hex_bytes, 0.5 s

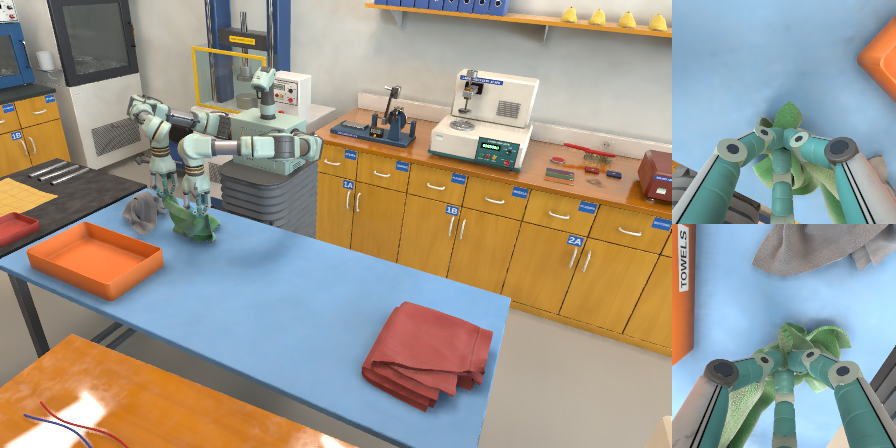R -581 772 1520, -1 100 -2, 64 2 77, 4, tips 0 -10 147, 8 7 146, -8 5 147. L -429 779 1394, -1 100 -2, -72 -2 -69, 1, tips 0 5 146, 5 -3 146, -11 -9 146. Base. Camera 940, 3 50 87, 100 -5 0

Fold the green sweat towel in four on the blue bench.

7A69514DE8837EE756B1B8008008008008008008008008008657E0525796848A81B0F800800800800800800800800800800800800
